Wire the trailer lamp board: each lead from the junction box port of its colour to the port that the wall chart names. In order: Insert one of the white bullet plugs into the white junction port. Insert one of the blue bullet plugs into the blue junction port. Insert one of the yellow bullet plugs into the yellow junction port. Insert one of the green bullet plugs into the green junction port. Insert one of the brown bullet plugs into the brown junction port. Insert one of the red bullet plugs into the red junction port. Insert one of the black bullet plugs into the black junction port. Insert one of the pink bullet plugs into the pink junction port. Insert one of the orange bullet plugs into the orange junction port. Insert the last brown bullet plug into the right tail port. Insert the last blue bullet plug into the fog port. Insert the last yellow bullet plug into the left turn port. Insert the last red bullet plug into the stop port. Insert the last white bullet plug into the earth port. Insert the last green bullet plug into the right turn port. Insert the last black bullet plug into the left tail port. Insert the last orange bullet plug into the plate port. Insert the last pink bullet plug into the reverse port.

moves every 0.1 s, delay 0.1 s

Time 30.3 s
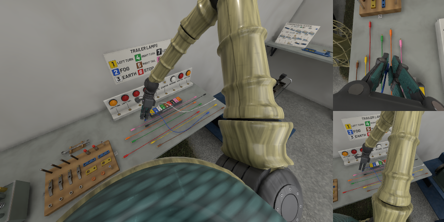C549 R462649371472590467470525592011e545501368 E474549

R507505538511508477500
R507506538511508477500
R507506538511509477500
R507508539512510478500
R507510536512510481500e433517478
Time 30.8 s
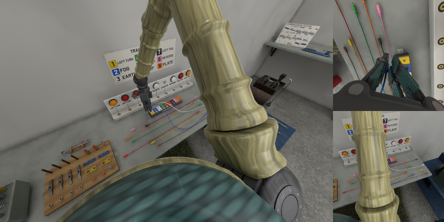C549 R466651392509598485495516599011e506494355 E474549

R507513531511508485500
R506516524507505490500
R504517516504502494500
R502514510502501497500
R502509505
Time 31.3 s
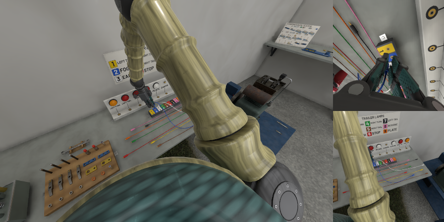C549 R469658407531595496510500599011e482505349 E474549

R501505501
hold
hold
hold
hold
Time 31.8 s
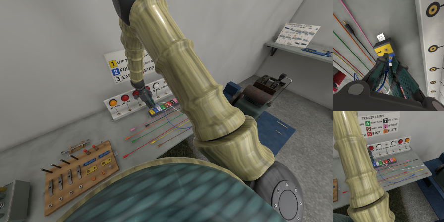C549 R470660409532595497510499599011e481507350 E474549

hold
hold
hold
hold
hold
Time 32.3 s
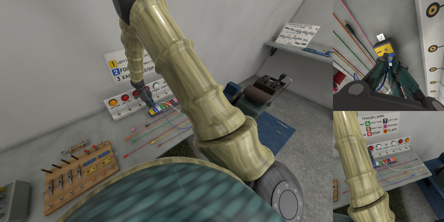C549 R470660409532595497510499599011e481507350 E474549

R500505504
R500510507
R500511505
R500510501
R500507500
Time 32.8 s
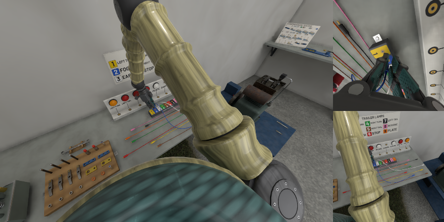C549 R470664411532595497511500599011e480510352 E474549

R500507500
R499508500e500506504
R499510499e500507504
R499512499e499507504
R499514499e499508505
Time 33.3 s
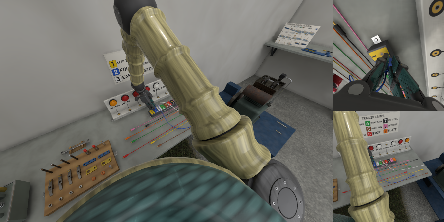C549 R470667411533594497511499599011e479513353 E474549

R500515499e501507505
R500512500500500502500e502506505
R500511500
hold
hold
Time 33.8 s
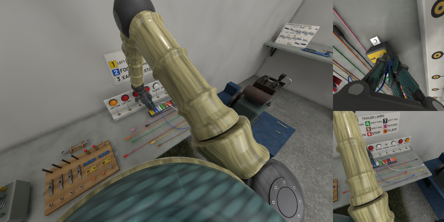C549 R469669412534594498510499599011e477516354 E474549

R501505500
R501501500500500502511
R500500500
hold
hold
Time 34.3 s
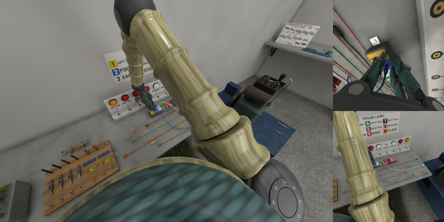C549 R470669411533594497511499599022e478515353 E474549

R500499499
R500495499
R500489499
R500480498499499501500
R500474495497498503500
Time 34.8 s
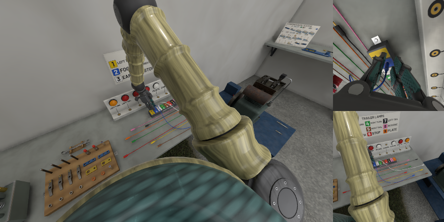C549 R470666411532595497510499599022e479513352 E474549

R501470489494496507500e536471503
R502469482491494511500e552468508
R503472476489492515500e567471514
R503476470487490519540e573477516
R504482468486489521500e570485515
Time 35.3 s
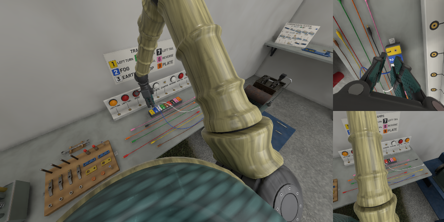C549 R470650401514598486497514599022e501497355 E474549

R505487467486490522500e568493515
R507495465486491522500e568503518
R508501463487491523500e567512521
R510506462487492524500e568521522
R510508461488493525500e568529522
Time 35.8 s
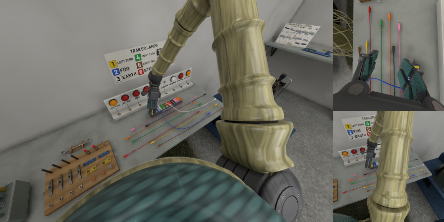C549 R474647382479591463469530590062e536495363 E474549

R511510459489495525500e566534520
R511511458490496526500e563538518
R511513456492497527500e562545516
R510514455493499527500e562552514
R509518456494501526500e557559513
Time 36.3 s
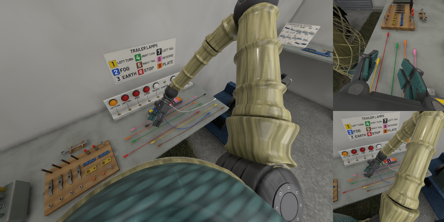C549 R479653359445564447448523582062e571513373 E474549

R506522460496502525500e552566511
R503525470499503522500e548570507
R500526480502503518500
R499521488502503512500
R499516494502502507500
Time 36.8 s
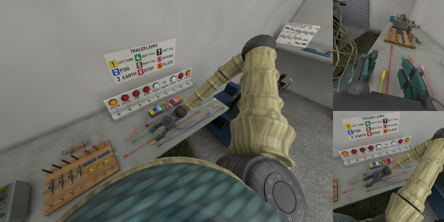C549 R481665343423537447445503583062e597547377 E474549

R499509498502501504500
hold
hold
hold
hold
R499504499499500500460
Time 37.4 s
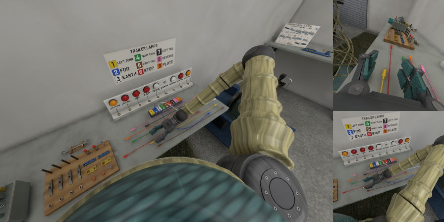C549 R481668342421534449446499584062e602556377 E474549

R498508498499500500460
R496514497500500500460
R495518497500500500473
R497517498
R499514499
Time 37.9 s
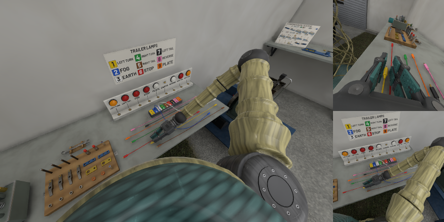C549 R479674341421533449445500584017e599562379 E474549

R499509499
R500505499
R500503500501500499500
hold
hold
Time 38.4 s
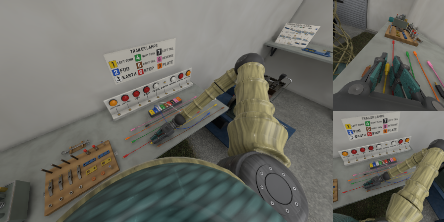C549 R479678341421533449445499584017e598565379 E474549

hold
hold
R500501500
R500500500499500499483
hold
hold
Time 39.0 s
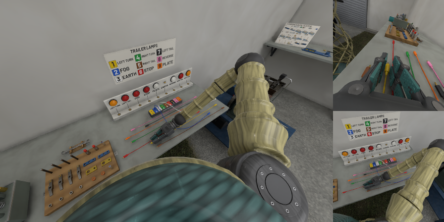C549 R479678341421533449445499584014e598565379 E474549

hold
R500500500
R501497500
R502492502500500499500
R501483507500500497500
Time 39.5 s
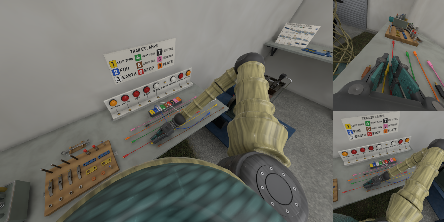C549 R479678341421534449445500584011e598564379 E474549

R500477513499499493500
R497473521499498488500e482452499
R493470528499497483500e471442498
R491470533500497478500e455432497
R488472535502498475500e444429494
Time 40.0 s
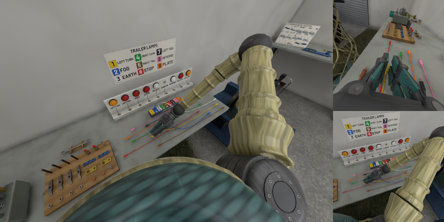C549 R479665350429545447445511583011e591543378 E474549

R486474533504499473500e438432489
R487476530505501473500e434435484
R488480529507503474500e432443480
R489485528508503474500e431452478
R488492528508505474500e430463478
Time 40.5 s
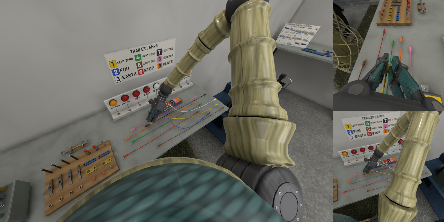C549 R473651368458576451455530585011e559508372 E474549

R489497528509506475500e429473479
R489502527510507476500e430482479
R490504526511508476500e431489479
R490505526513509477500e433494479
R490506526514509478500e434499478
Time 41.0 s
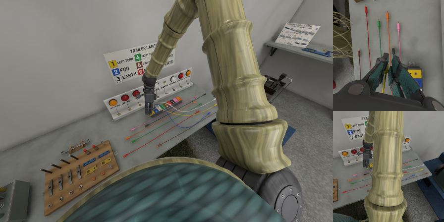C549 R467649383493595468481530593011e523495361 E474549

R491507525514509480500e429504474
R492508525515509481500e425508469
R492510524514508484500e432514471
R493513521512507487500
R496516517508505491500
